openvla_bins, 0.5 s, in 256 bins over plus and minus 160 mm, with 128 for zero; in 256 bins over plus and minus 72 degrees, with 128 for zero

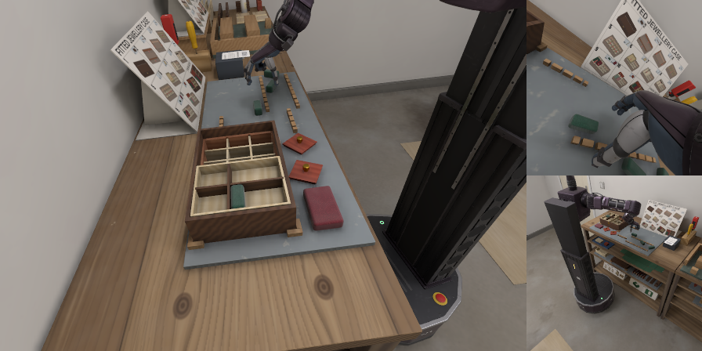R -2 -293 842, 6 73 69, -97 -12 20, 73, tips 12 -4 105, 20 82 106, 5 82 105, -9 34 55, -18 33 50. Base. Camera 1319, -7 -73 -68

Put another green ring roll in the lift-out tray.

141 56 210 128 141 139 233 128 128 128 128 128 128 128 128 128 128 128 128 128 128 128 128 128 128
